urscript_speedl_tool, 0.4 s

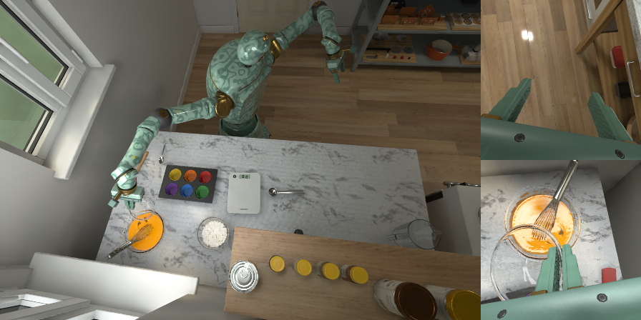R -551 945 203, -29 87 -39, -96 -27 11, 6. L 456 1007 908, 42 87 -24, -47 -2 -88, 78. Base. Camera 2055, -8 92 39, 100 8 0

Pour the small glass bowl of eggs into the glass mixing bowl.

speedl(in_tool([0.000, 0.000, 0.000, 0.00, 0.00, 0.00]), a=5) # right
rq_move(252) # right
speedl(in_tool([0.000, 0.000, 0.000, 0.00, 0.00, 0.00]), a=5) # left
rq_move(75) # left
set_base([0.134, 0.088, -0.001])
